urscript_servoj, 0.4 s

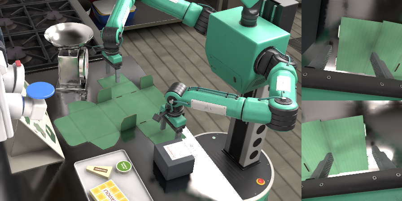R joints 115 50 -120 102 -73 74 -135, 588 -280 26, 0 8 -100, 1 -100 -8, 85. L joints 104 44 -104 103 101 -80 58, 584 197 26, 0 -7 -100, 1 -100 7, 85. Torso joints 527. Base. Camera 1344 1169 1115, -45 -66 -60, -85 53 5
servoj([2.0083, 0.8675, -2.0897, 1.7779, -1.2766, 1.2924, -2.3532]) # right
rq_move(59) # right
servoj([1.8104, 0.7630, -1.8148, 1.7934, 1.7628, -1.3952, 1.0087]) # left
rq_move(59) # left
set_torso([0.527])
set_base([0.000, 0.000, 0.0000])

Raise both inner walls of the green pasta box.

servoj([1.9993, 0.8440, -2.1112, 1.7779, -1.2803, 1.2570, -2.3390]) # right
servoj([1.7898, 0.7471, -1.8187, 1.7920, 1.7459, -1.3771, 1.0231]) # left
set_base([0.000, 0.000, -0.0002])
